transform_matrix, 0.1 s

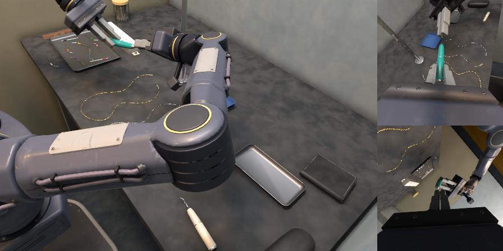R 494 -46 204, -17 95 -25, -80 1 61, 3. L 474 56 182, 34 -69 -64, -94 -23 -25, 17. Camera 104 -582 561, 53 47 -71, 70 -71 5
right matrix: -0.580 -0.796 -0.174 0.494 -0.306 0.014 0.952 -0.046 -0.755 0.605 -0.252 0.204; gripper: 0.003
left matrix: -0.021 -0.940 0.340 0.474 -0.684 -0.235 -0.690 0.056 0.729 -0.247 -0.638 0.182; gripper: 0.017

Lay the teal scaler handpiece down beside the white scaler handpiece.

right matrix: -0.588 -0.791 -0.168 0.498 -0.305 0.025 0.952 -0.065 -0.749 0.612 -0.256 0.208; gripper: 0.000
left matrix: -0.021 -0.940 0.341 0.474 -0.684 -0.235 -0.691 0.055 0.729 -0.247 -0.638 0.182; gripper: 0.000
